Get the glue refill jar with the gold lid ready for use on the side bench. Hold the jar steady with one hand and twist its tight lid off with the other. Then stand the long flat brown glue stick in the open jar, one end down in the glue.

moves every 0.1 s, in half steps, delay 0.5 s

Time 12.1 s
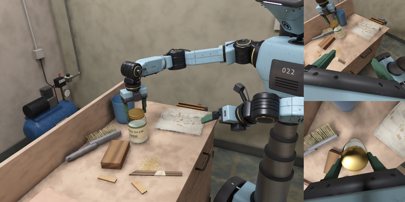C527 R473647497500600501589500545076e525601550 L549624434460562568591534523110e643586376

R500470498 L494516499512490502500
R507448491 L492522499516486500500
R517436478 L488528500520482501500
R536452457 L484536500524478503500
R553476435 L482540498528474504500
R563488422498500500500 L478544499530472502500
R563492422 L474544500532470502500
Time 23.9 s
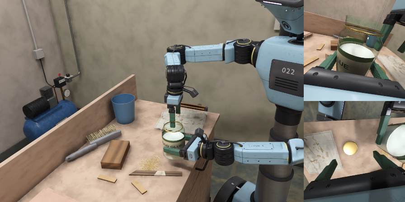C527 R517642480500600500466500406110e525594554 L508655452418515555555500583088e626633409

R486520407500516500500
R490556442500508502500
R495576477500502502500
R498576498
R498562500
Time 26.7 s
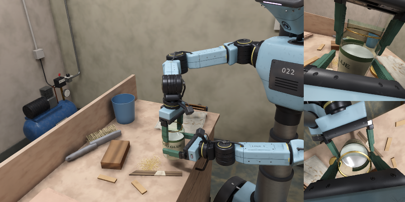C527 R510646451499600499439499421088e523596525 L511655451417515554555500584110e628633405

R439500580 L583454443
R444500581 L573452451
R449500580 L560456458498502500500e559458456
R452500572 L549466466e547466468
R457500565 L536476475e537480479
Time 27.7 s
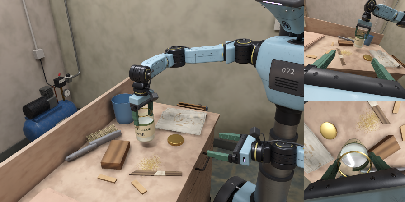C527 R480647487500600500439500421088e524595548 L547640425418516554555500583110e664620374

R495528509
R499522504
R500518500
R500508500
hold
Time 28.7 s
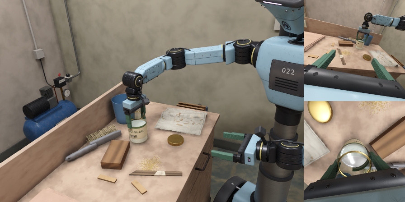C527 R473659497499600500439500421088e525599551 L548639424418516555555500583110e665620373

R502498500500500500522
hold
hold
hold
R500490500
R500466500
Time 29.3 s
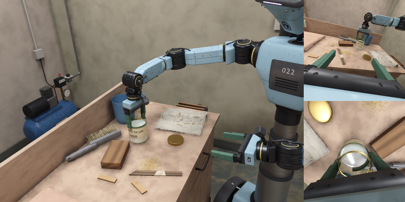C527 R473659497500600500439500421088e525599551 L548639424418516555555500583110e665620373

R500438498
R502414498500498500500
R515424476500492500460
R541464437500484498460e494480473
R559502405502478498460e494494457
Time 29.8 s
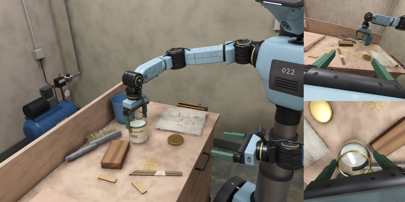C527 R473656497500600500439500421110e525598551 L548639424418516555555500583110e665620373

R562524398500476500461
R565536396500476500500
R564538398500478500500
R565536396500478500500 L500500500
R567536396500476500500
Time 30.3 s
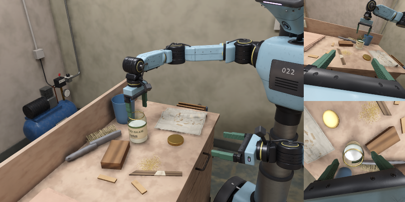C527 R479641488500600500446500416084e523592546 L548639425418516555555500583110e665620373

R564538400498476500500
R562544403498478500500
R552554416500480500500
R541562433500480500500
R531566454498484500500
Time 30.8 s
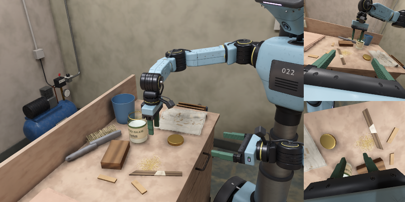C527 R497650459500600501466501406052e523597527 L548639424418516555555500583110e665620373

R518564474498488500500
R508556489
R503542496500498500500
R500526498
R500510500
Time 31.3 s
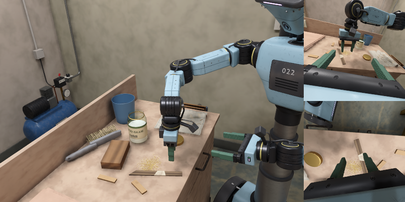C527 R511665436500600501486501401052e528605508 L548639424418516555555500583110e665620373

hold
hold
hold
R500502500500500500494
R502506500
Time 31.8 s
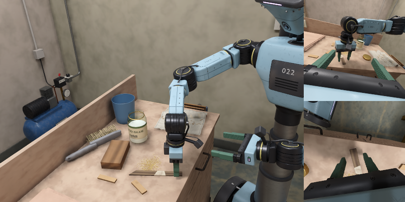C527 R513677434500600501490501400052e530610505 L548639424418516555555500583110e665620373

R506510501
R506510499
R504510501
R502510500498502500500
R500512500
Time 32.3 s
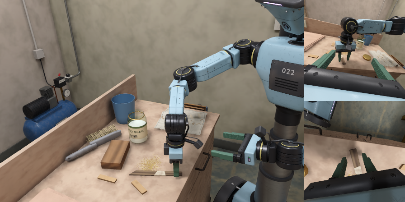C527 R513677434500600500490500400046e530610506 L548639424418516555555500583110e665620373

R500512500
R502512500
R500510500
R500500500
hold
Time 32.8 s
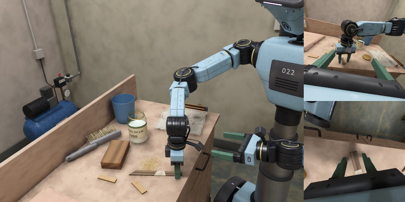C527 R514680434500600500490500401046e531611506 L548639424418516555555500583110e665620373

hold
hold
hold
hold
R500498500500500500460
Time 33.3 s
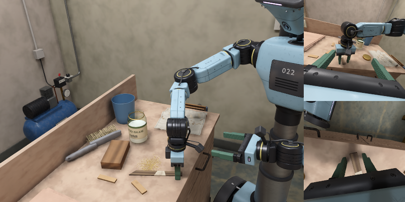C527 R514681434500600500490500401046e531612506 L548639424418516555555500583110e665620373

R500498500500500500460
R500498500500500500462
hold
hold
hold
hold
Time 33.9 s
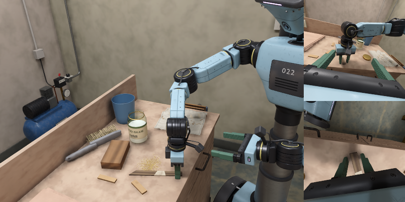C527 R514681434500600500490500401031e531612506 L548639424418516555555500583110e665620373

R499482496498502500500
R499460492496506497500
R496438481489514492500
R492420471480524487500
R484400470470534482500
R479386477467540477500
R473384492465542475500
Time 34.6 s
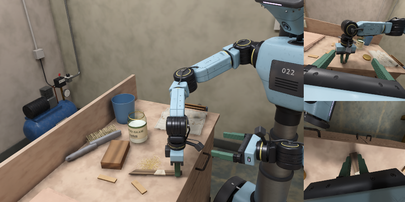C527 R514677433501600498487498401021e530610506 L548639424418516555555500583110e665620373

R467386506465542477500
R460386515465542477500
R455388522465542477500
R449388531465542477500
R448392539467540477500
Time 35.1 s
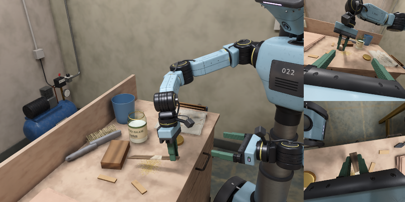C527 R510649427514594469454479414021e526603515 L548639424418515555555500583110e665620373

R445400549467540477500
R443408561467540477500
R443418575465542477500
R444432585466540479500
R443446595466540479500
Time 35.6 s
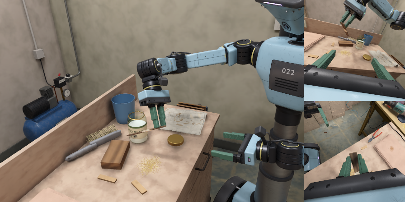C527 R498621433513577438422469445021e523599530 L548639424418516555555500583110e665620373

R447460596468538480500
R453472592472532482500
R460484585476528485500
R468492572480524487500
R474496559483520490500
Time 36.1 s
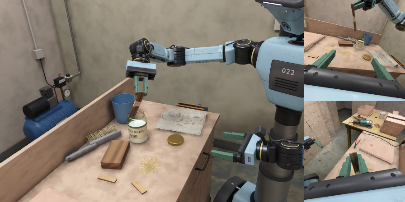C527 R482598453498552414403478489021e525598553 L548639425418516555555500583110e665620373

R482498544489516492500
R487498533493510495500
R494500517496504497500
R497502506498502498500
hold
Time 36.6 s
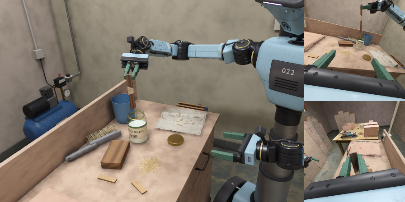C527 R470593477477531408403496522021e535597578 L548639425418516555555500583110e665620373

hold
hold
R502516502
R501534506
R502552512
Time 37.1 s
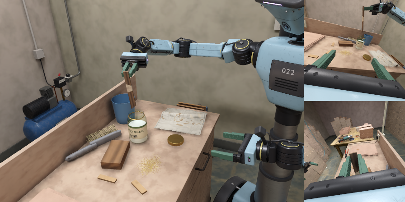C527 R469593482473528408404500528021e537595581 L548639424418516555555500583110e665620373

R502566514
R502578514
R504582515
R504578515
R502572514
R502562512
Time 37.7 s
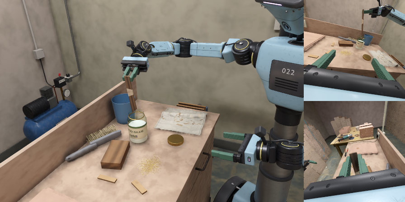C527 R469601484473528408404500528021e540596584 L548639424418516555555500583110e665620373

R503554508
R503546508
R501538506
R501528504
R502520502
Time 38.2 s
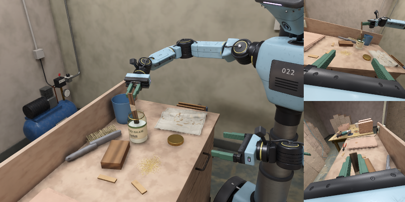C527 R470621487473528408404500528021e541597586 L548639424418516555555500583110e665620373

hold
R500502500
hold
hold
hold
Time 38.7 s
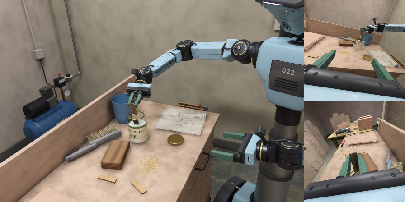C527 R470633490473528408404500528021e542600586 L548639424418516555555500583110e665620373

hold
R500502500
R500506500
R500510500
R500500500
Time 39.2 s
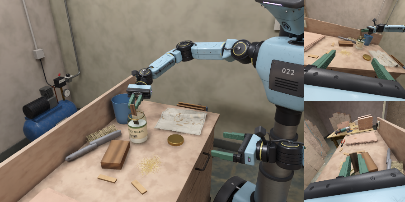C527 R470634490473528408404500528021e542600586 L548639424418516555555500583110e665620373

hold
hold
R500500500
hold
hold
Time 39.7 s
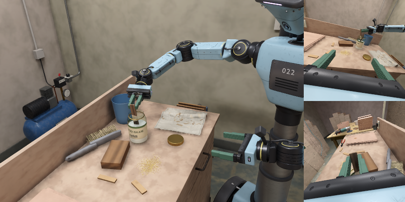C527 R471634490473528408404500528021e542600586 L548639424418515555555500583110e665620373

R500500500500500502530
hold
hold
hold
R500498502
